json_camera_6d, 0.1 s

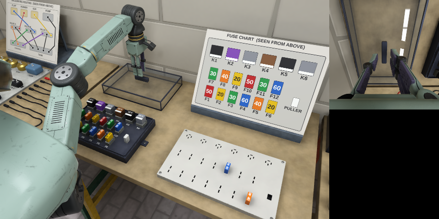R -108 -179 1109, 5 76 65, -46 60 -66, 32. Base. Camera 675, -5 -75 -65
{"arm": {"position": [-0.108, -0.179, 1.109], "rotation": [0.886, 0.263, -0.383, -0.461, 0.595, -0.658], "gripper": 0.032}, "base": [0.000, 0.000, 0.000]}

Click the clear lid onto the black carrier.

{"arm": {"position": [-0.107, -0.177, 1.112], "rotation": [0.887, 0.265, -0.379, -0.459, 0.597, -0.658], "gripper": 0.032}, "base": [0.000, 0.000, 0.000]}
